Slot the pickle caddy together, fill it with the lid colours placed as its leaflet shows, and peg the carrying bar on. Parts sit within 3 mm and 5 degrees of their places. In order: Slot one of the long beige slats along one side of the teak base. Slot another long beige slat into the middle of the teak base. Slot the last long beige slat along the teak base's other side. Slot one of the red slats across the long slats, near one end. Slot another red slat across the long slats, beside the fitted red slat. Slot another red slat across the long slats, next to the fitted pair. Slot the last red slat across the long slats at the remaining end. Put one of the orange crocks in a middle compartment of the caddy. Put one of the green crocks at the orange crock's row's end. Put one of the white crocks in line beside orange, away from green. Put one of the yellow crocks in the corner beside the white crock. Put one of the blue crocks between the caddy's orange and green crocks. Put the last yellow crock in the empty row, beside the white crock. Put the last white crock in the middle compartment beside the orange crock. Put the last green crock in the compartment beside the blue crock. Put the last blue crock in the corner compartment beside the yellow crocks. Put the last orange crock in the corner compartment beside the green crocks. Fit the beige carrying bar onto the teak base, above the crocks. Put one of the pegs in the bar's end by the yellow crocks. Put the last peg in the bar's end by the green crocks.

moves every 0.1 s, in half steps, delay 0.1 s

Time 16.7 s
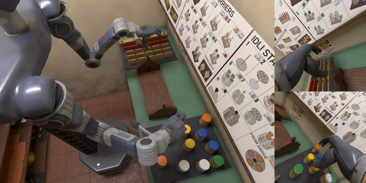C558 R532675313527593526568463564071t515504625i523590626m506590625r490540566l479539560e447680310 L515664434527595515416531455076t515498624i523407625m506407625r490460566l478461560e423679422

hold
hold
hold
L502500496
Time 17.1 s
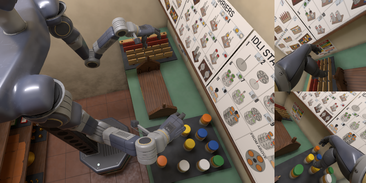C558 R531674314527593526567463564071t515504625i523590626m506590625r490540566l479539560e447680310 L514664435528595515417531455076t515498624i523407625m506407625r490460566l478461560e424679423

hold
hold
hold
hold
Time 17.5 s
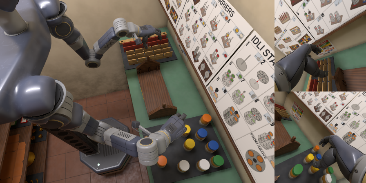C558 R532674313527593526568463564071t515504625i523590626m506590625r490540566l479539560e447680310 L515664434527595515416531455076t515498624i523407625m506407625r490460566l478461560e424679422

L498514510498486502500t500498500i500502500m500501500
L499528518494472506500t500491501i500505501m500504500r500500499l500500499
L499532520494466506500t500495500i500505500m500503500r499500500l501500500
L497532520494466506500t500494500i500504500m500503500r500500499
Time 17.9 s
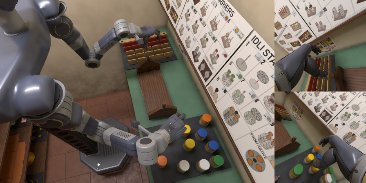C558 R532674313527593526568463564071t515504625i523590626m506590625r490540566l479539560e447680310 L515667437524596515421528446071t515496624i523409625m506409625r490460566l478461560e424679422

L497532520494466506500t501484499i500509500m500508499r500500498l500500498
L497532520494466506500t500496500i500506500m500505500r500500501l500499500
L497532522494468506500m500505500r500500501l500500501
L497532522494468508500t500495500i500504500m500504500r500500501l501500500
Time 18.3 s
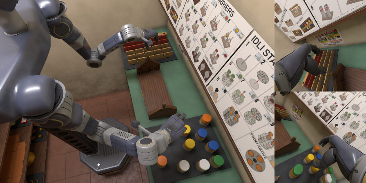C558 R532674313527593526568463564071t515504625i523590626m506590625r490540566l479539560e447680310 L514675441516598516437522426051t516483624i523418625m506416625r490460565l479461558e427678422

L497532522494466508500t501483498i500507500m500508499r500500497l500500497
L499532522494466506500t500497500i500504500m500505500r500500501l500500501
L499532522494468506500t499501500m500501500r500500501l500500501
L497532520494468506500i500503500m500502501
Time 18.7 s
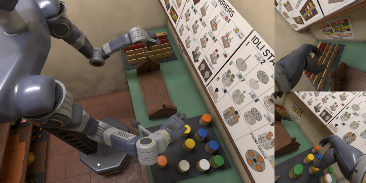C558 R532674313527593526568463564071t515504625i523590626m506590625r490540566l479539560e447680310 L514682446507599513457515411036t516475624i523424625m506423624r490460564l479461558e432677423

L495532520494466506500t500498500i500502500m500501500
L497532522494466506500t501490498i500505499m500504499r500500498l500500498
L497534524492468506500t500498500i500504500m500505500r500500501l501500500
L499534522492468506500t499498501i500504501r500500501l500500501
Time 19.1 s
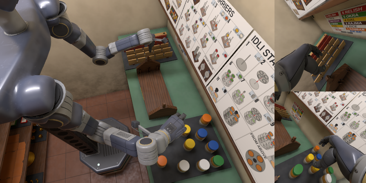C558 R532674313527593526568463564071t515504625i523590626m506590625r490540566l479539560e447680310 L514690451499600509481509402035t516476624i523427625m506425625r490460565l478461559e437674423

L499538524494466506500t499501501i500503501m500503501
L499544526494468506500t500497500i500505500m500504500
L501554528494470506500t500496500i500505499m500505500
L503562530494472506500m500505500
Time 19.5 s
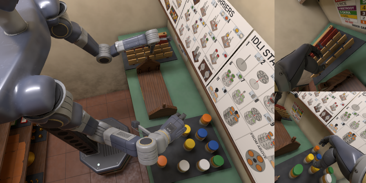C558 R532674313527593526568463564071t515504625i523590626m506590625r490540566l479539560e447680310 L514699456493600502505503400028t515474624i523432626m506430625r490460566l478461560e443672424

L505562526496480504500t500498500m500501500
L505552520498490502500t501491498i500505499m500504499r500500498l501500498
L502528510t500499500i500501500m500502500r500500499l501500500
L498508502t500496499i500501500m500503499l501500500
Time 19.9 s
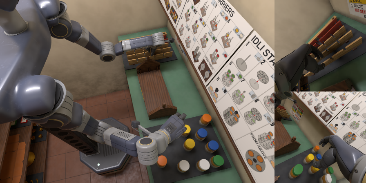C558 R532674313527593526568463564071t515504625i523590626m506590625r490540566l479539560e447680310 L515712462489599498521500402018t515469624i523437625m506434625r490460566l478461559e448669425

Lt499504501i500498501m500500501r500500501l500500501
hold
hold
hold
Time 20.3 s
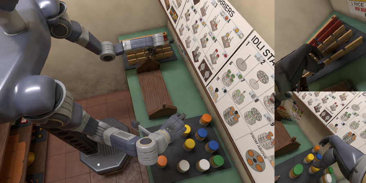C558 R532674313527593526568463564071t515504625i523590626m506590625r490540566l479539560e447680310 L515713462490599498521500402018t515469624i523436625m506436625r490460566l479461560e448669425

Lt500501500
L500498498
hold
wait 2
L498510500
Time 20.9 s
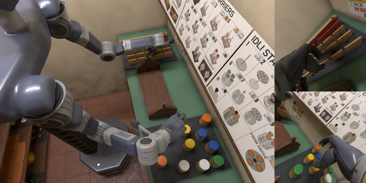C558 R532674313527593526568463564071t515504625i523590626m506590625r490540566l479539560e447680310 L515713462490599498521500402020t515471624i523436625m506436626r490460566l479461560e448668425

L496524500t500499500i500501500m500501500
L496530500500498500500t501495499i500503499m500503499r500500499l500500499
L498528500t500497500i500504500m500504500r500499500l501500500
L498522500t500496500i500504500m500505500r500499500
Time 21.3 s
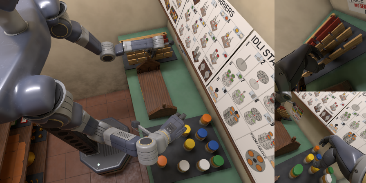C558 R532674313527593526568463564071t515504625i523590626m506590625r490540566l479539560e447680310 L515718462490599498521500402017t515469624i523437625m506437625r490460566l479461559e448669424

L498514500i500504500m500505500r500500501
L498508500t500496500i500505500m500505500
L498504500t500496500i500505500m500505500
Lt500496500i500505500m500505500
